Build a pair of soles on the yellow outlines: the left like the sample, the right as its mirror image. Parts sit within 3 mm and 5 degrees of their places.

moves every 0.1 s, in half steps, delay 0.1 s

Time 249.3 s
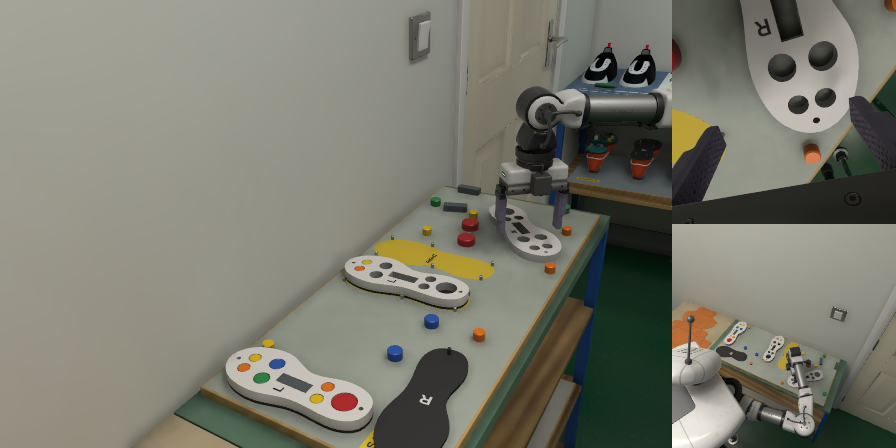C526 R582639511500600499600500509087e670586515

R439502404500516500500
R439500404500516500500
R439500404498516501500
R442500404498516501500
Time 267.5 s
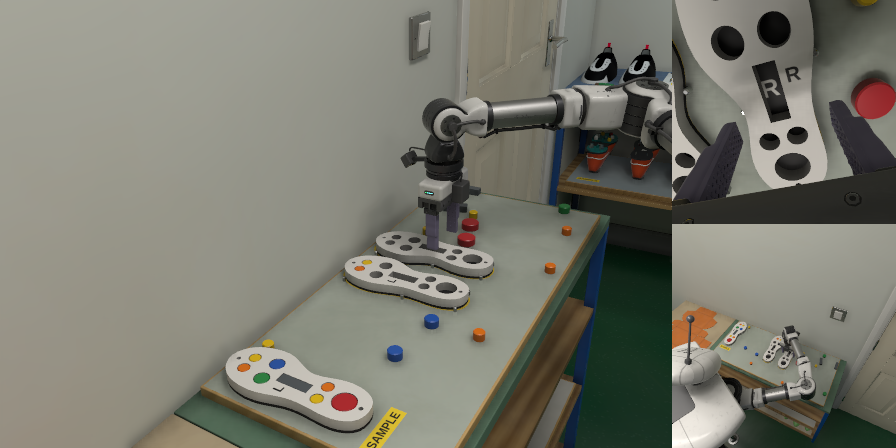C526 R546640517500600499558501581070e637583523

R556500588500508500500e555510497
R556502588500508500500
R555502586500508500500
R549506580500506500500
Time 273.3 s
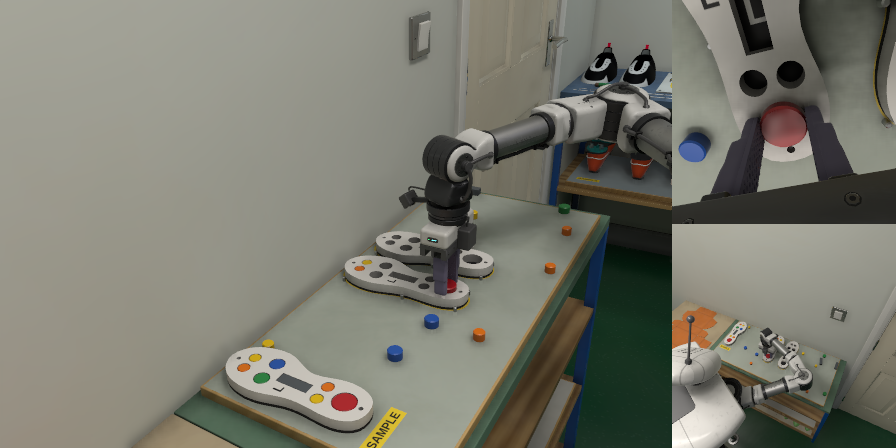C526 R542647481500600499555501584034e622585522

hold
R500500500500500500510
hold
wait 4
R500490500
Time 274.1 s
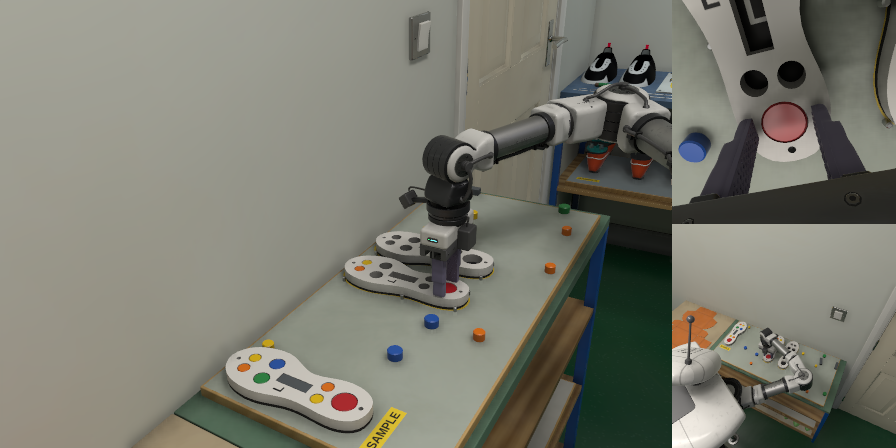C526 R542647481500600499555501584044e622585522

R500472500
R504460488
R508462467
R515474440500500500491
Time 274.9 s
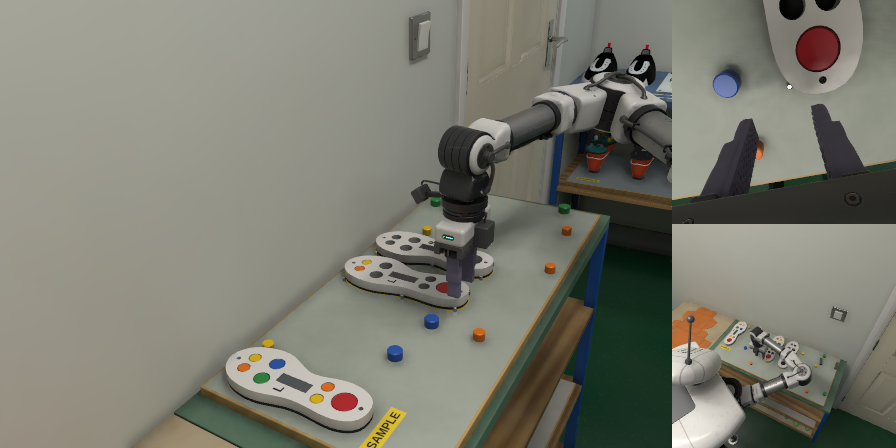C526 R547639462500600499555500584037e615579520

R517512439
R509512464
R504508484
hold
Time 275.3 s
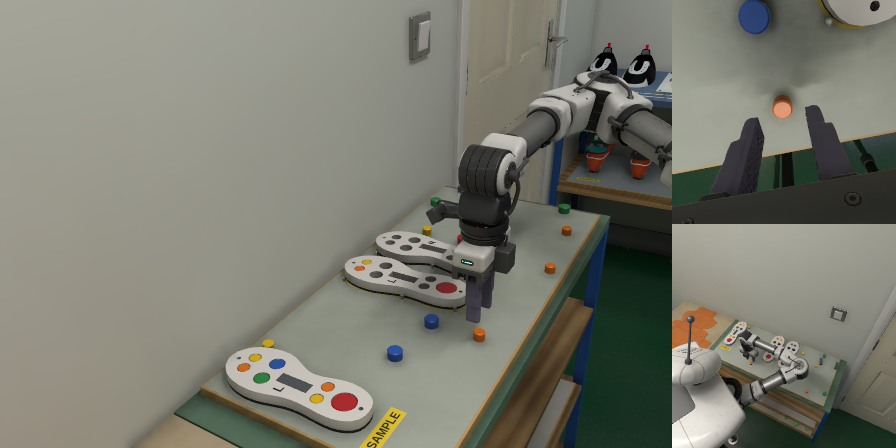C526 R550641451500600499555500584035e609579519

hold
hold
R501514502
R501528502
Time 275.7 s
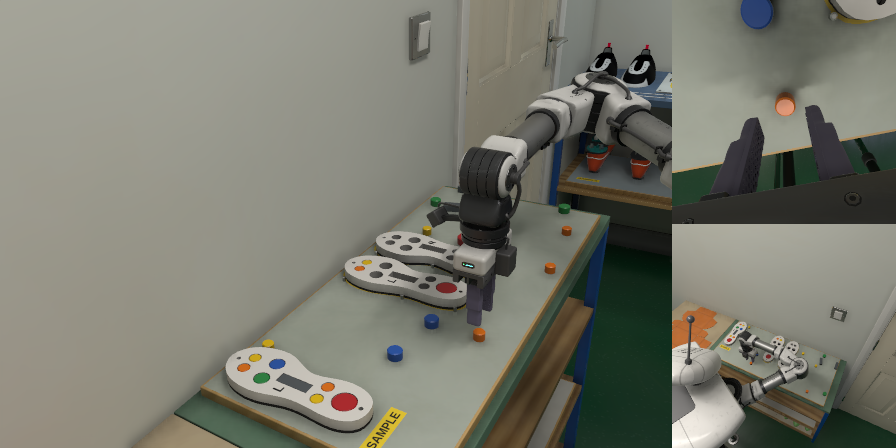C526 R550642451500600499555501584035e610580519

R500532500
R500530500
R500526500
R500522500
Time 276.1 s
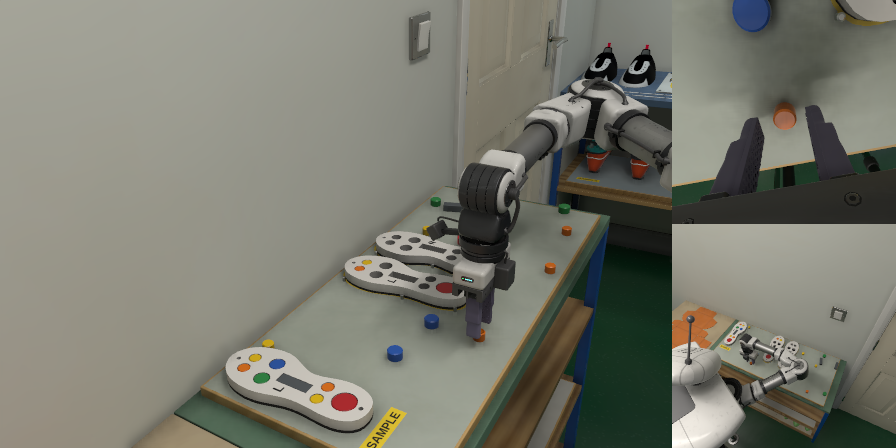C526 R550648451501600499555501584035e609583519

R500514500
hold
hold
R500498500500500500475
hold
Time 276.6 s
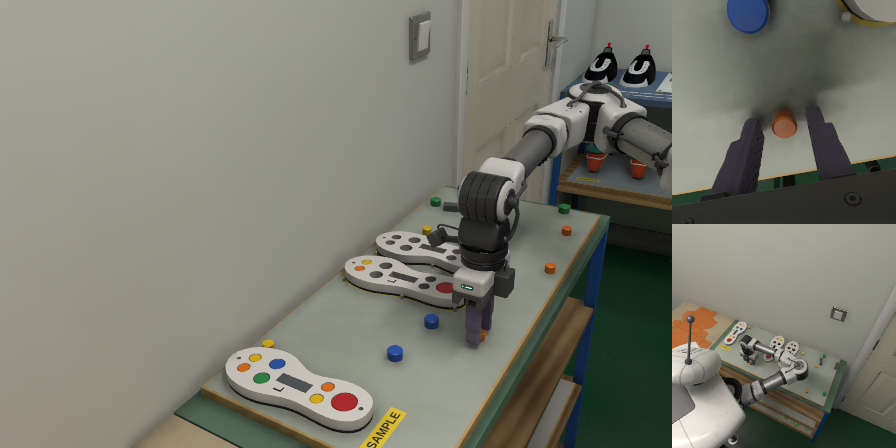C526 R550650451501600499555501584035e609583519

hold
hold
hold
hold
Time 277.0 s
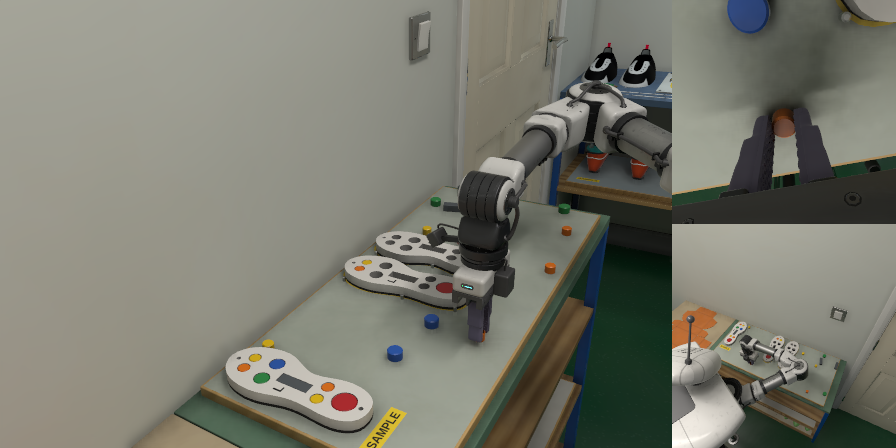C526 R550650451501600499555501584017e609583519

R500498500
R500480500
R501458502
R499442505
R495440515
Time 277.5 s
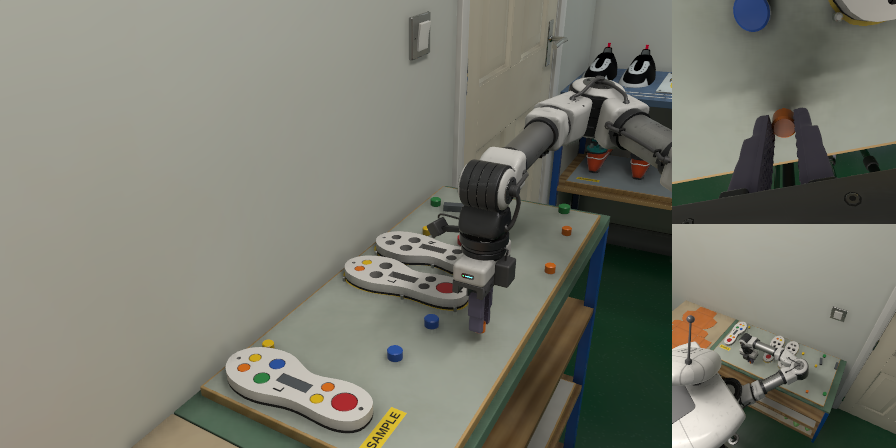C526 R550643451500600499555501584017e610580519

R482460548
R468484582
R463498604
R462504607
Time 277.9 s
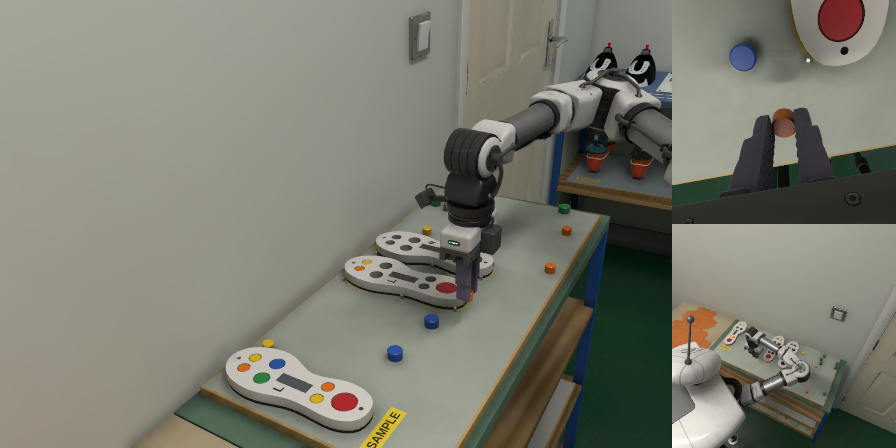C526 R544637466501600498555501584017e616579520

R463512604
R464520599
R472522578
R481518554
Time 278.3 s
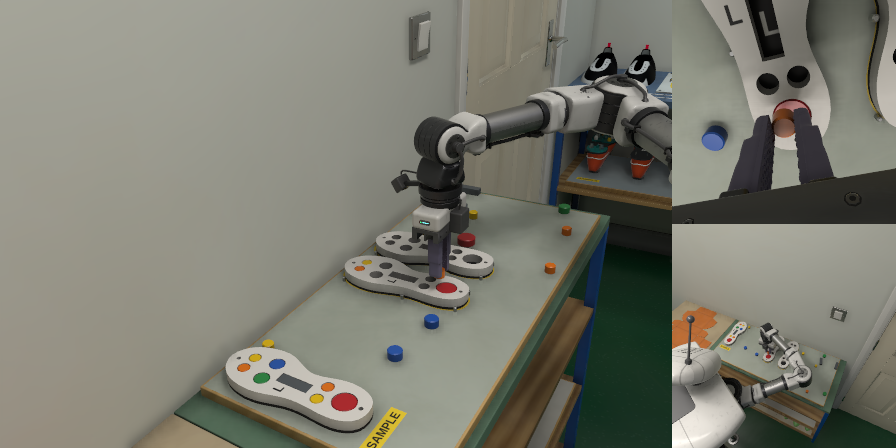C526 R537641485501600498555501584017e620582521

R491512527
hold
hold
hold
hold
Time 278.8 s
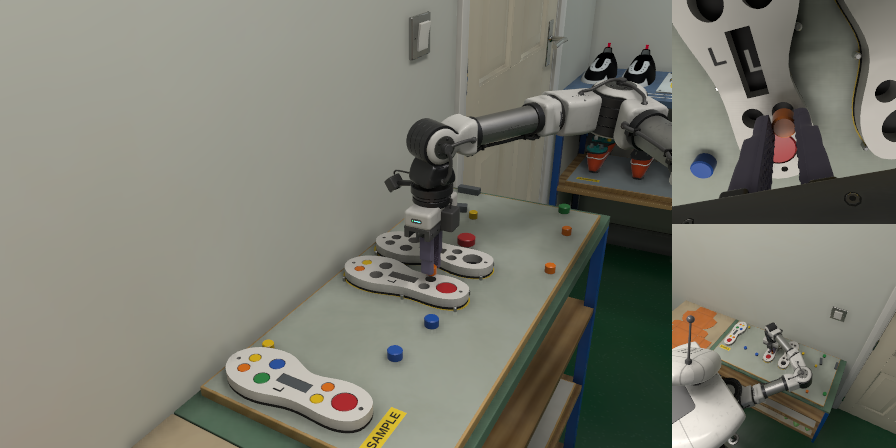C526 R536642489500600499555501584017e620583522

R499510498
R499518498
R499522498
R500520500
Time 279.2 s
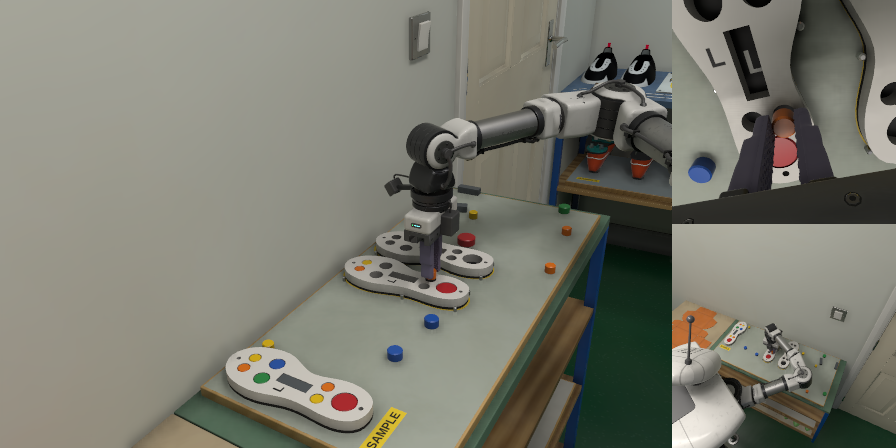C526 R536645488500600499555501584017e620585522

hold
hold
R500500500
hold
R500500500500500500510
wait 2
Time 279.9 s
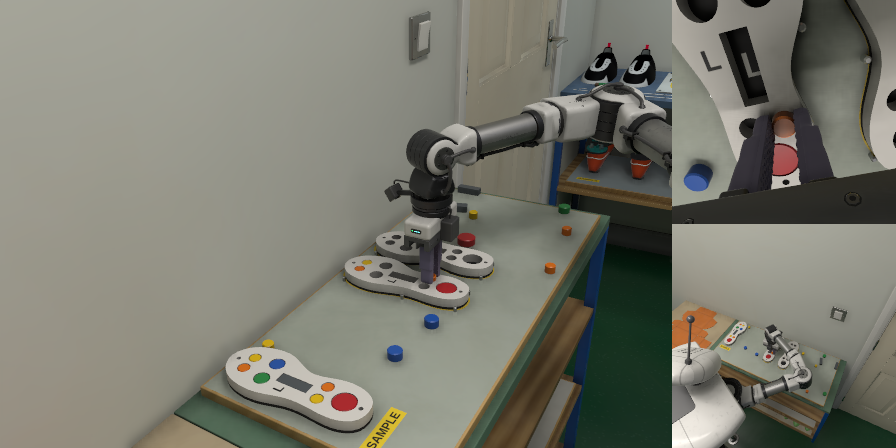C526 R536647488500600499555501584017e620585522

hold
hold
hold
R500498500
R500484500
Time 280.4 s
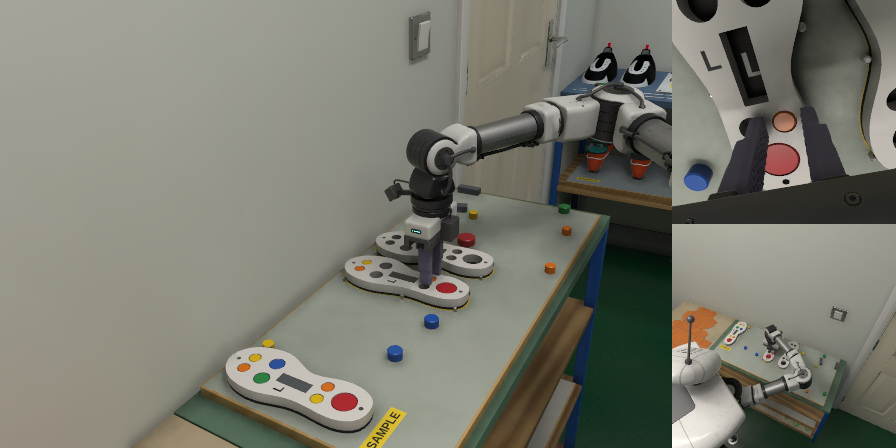C526 R536646488500600499555501584027e620585522

R499468498
R497462483
R496466463
R493480434
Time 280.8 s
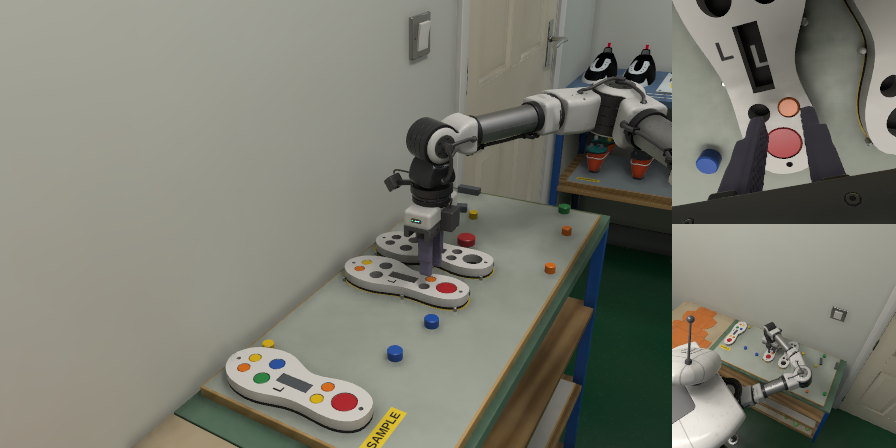C526 R535640485500600499555501584027e618582521

R490494415500500500513
R488502407
R489506413
R492510432e451508485
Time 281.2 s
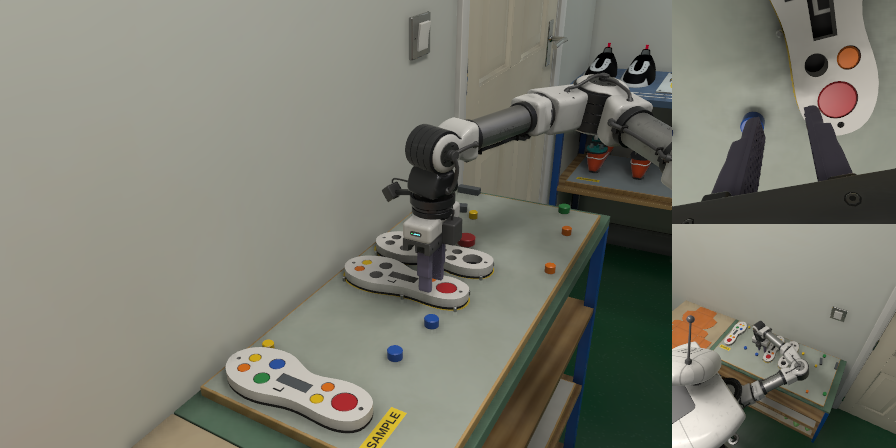C526 R533639467500600499555501584040e608580518

R495512454
R498510478
hold
hold
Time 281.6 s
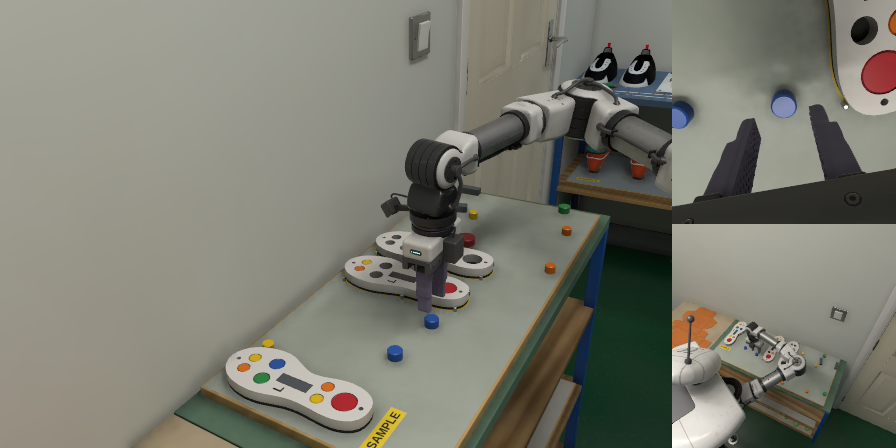C526 R533641461500600499555501584040e604581517

hold
R500514500
R500528500
R500534500
R500530500
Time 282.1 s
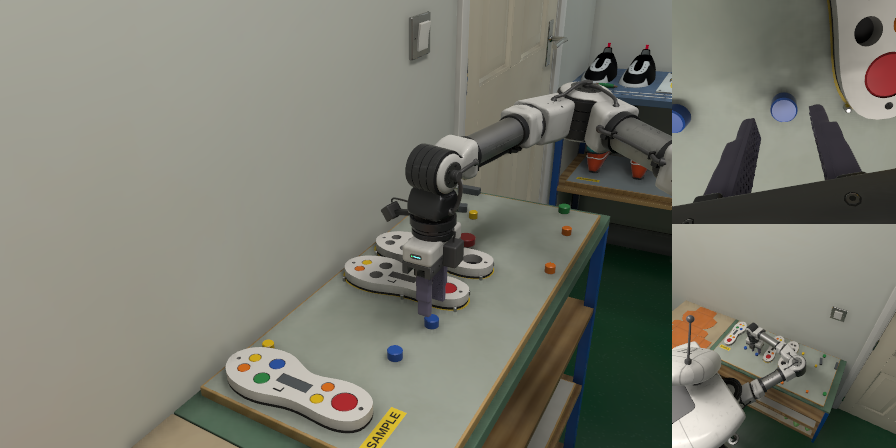C526 R533645461500600499555501584040e604584517

R500526500500498500500
R500522500
R500514500
hold
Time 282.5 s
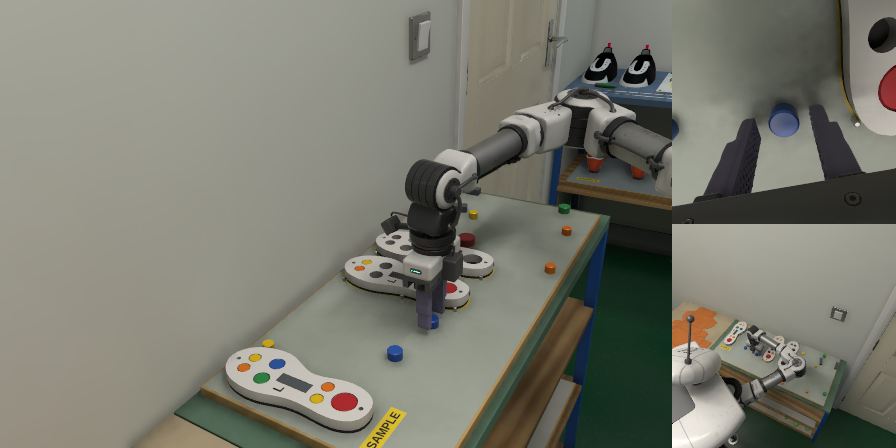C526 R533650461501600499554501584040e603586517

hold
R500500500502500499475
hold
hold
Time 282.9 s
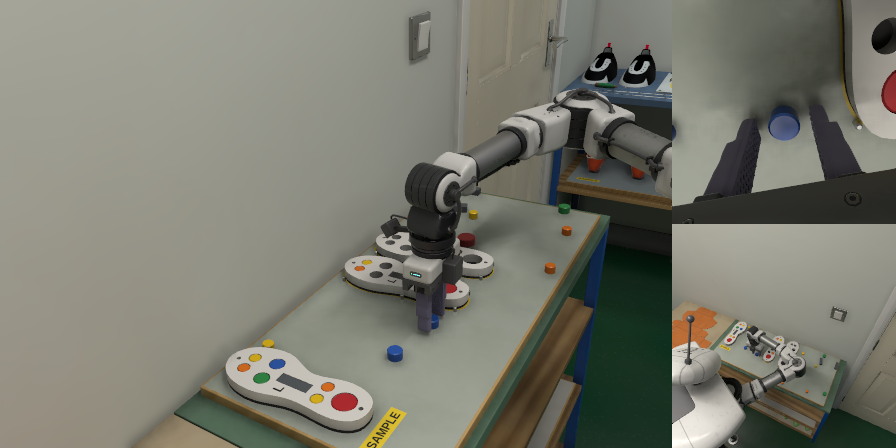C526 R533650461501600499554500584036e603586517

hold
hold
hold
R500496500
R500480500498500501490
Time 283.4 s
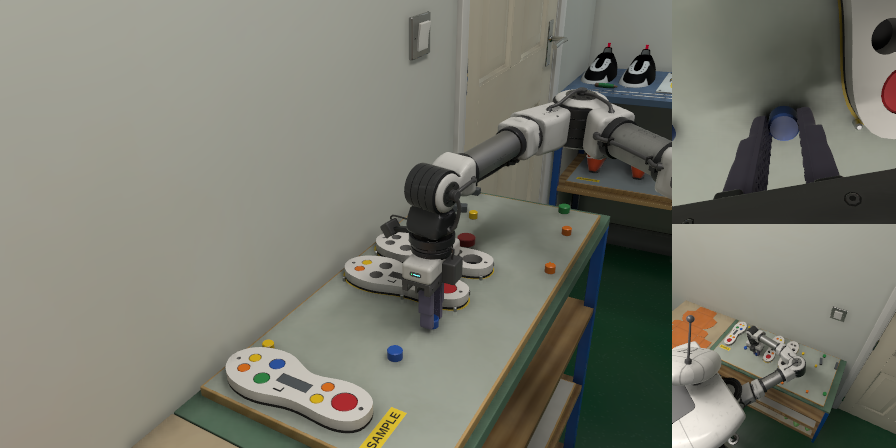C526 R533650461501600499554500584022e603586517

R500462500
R499446503
R499442510
R495458543
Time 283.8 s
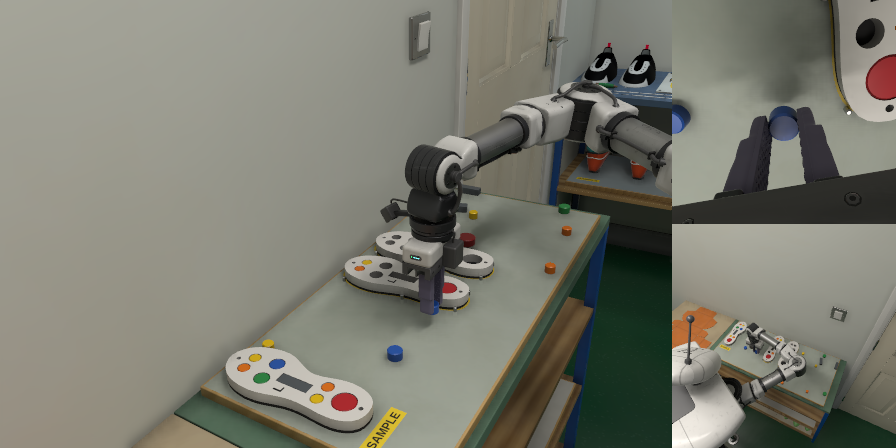C526 R533640462500600499554501584022e604581517

R493480577
R493496600
R493500605
R492500606
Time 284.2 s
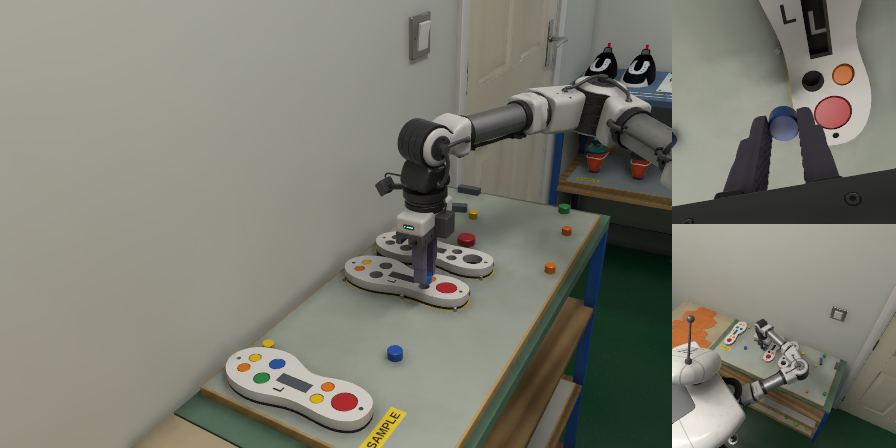C526 R531638480500600498554501584022e612581520

R492500606
R492502606
R493504605502502499500
R494512602
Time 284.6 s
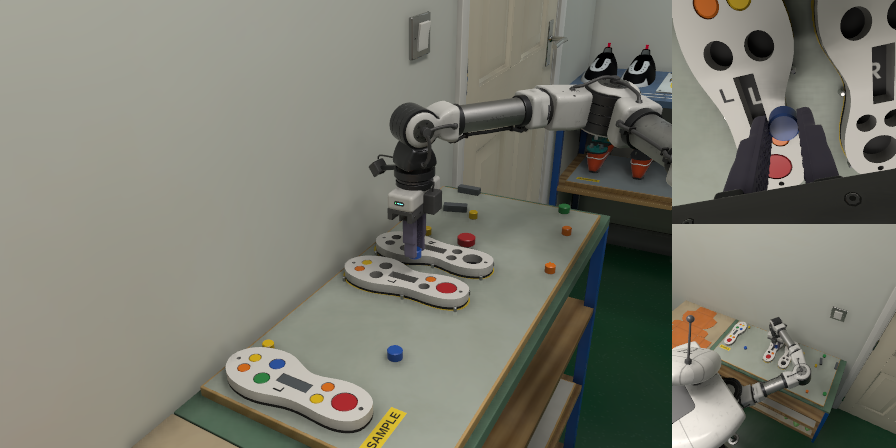C526 R529638502501600498555501584022e617582521

R493520596
R494522574
R495516550
R497508523
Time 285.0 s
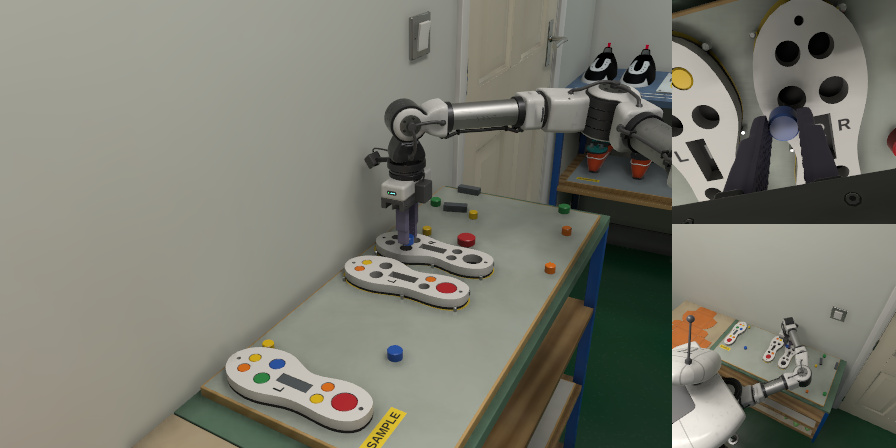C526 R528642518501600498555501584022e618585521

hold
R500500500
R500500500
R500502500
R499510498
R499520498
